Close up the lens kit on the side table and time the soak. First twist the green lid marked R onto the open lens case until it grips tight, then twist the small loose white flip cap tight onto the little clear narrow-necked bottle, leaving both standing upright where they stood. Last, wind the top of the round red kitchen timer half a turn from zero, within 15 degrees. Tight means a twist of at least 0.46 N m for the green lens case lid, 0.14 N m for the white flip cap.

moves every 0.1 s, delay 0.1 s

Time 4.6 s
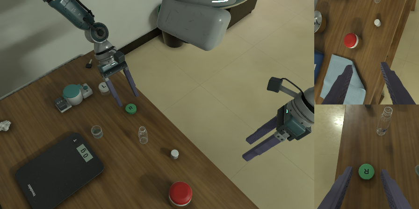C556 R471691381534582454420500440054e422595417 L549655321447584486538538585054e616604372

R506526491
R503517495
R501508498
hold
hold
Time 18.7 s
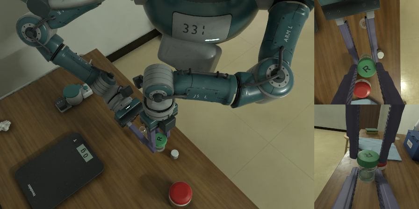C556 R497674332567531433429500429031e420618390 L497666333500600499578500562036e552612339

hold
L500501500
L500501500
hold
hold
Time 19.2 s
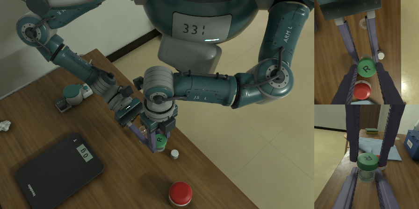C556 R497674332567531433429500429031e420618390 L497667333500600499578500562036e552612339

L500503500
L500506500500503500500
L500505500500521500500
L500502500500541499500
L501501499500551499500
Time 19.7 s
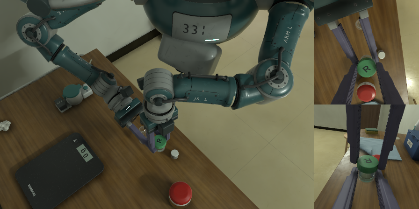C556 R497675332567531433429500430031e420618390 L496668333500600500592500538036e552612339

L501501500500554500500
L501501500500555500500
L500501500500555499500
L500501500500554499500
L500502500500554500500
